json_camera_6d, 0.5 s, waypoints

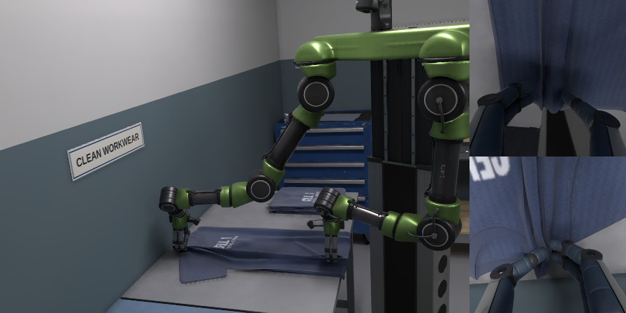R -202 355 1837, 7 97 25, -31 26 -91, 0, tips 0 -8 141, 12 9 144, -12 9 145. L 346 345 1640, 9 96 25, 31 -26 91, 42, tips 0 30 145, 12 -29 147, -12 -29 146. Base. Camera 805, -9 -97 -25
{"right": {"position": [-0.202, 0.355, 1.837], "rotation": [0.947, 0.011, -0.322, -0.314, 0.260, -0.913], "gripper": 0.000, "thumb": [0.000, -0.008, 0.141], "index": [0.012, 0.009, 0.144], "middle": [-0.012, 0.009, 0.145]}, "left": {"position": [0.346, 0.345, 1.640], "rotation": [-0.946, 0.003, 0.324, 0.312, -0.262, 0.913], "gripper": 0.042, "thumb": [0.000, 0.030, 0.145], "index": [0.012, -0.029, 0.147], "middle": [-0.012, -0.029, 0.146]}, "base": [0.000, 0.000, 0.000]}

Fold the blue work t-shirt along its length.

{"right": {"position": [-0.202, 0.355, 1.837], "rotation": [0.947, 0.011, -0.322, -0.313, 0.261, -0.913], "gripper": 0.000, "thumb": [0.000, 0.014, 0.129], "index": [0.012, -0.010, 0.135], "middle": [-0.012, -0.010, 0.134]}, "left": {"position": [0.347, 0.352, 1.642], "rotation": [-0.946, 0.005, 0.324, 0.312, -0.262, 0.913], "gripper": 0.042, "thumb": [0.000, 0.030, 0.145], "index": [0.012, -0.029, 0.147], "middle": [-0.012, -0.029, 0.146]}, "base": [0.000, 0.000, 0.000]}
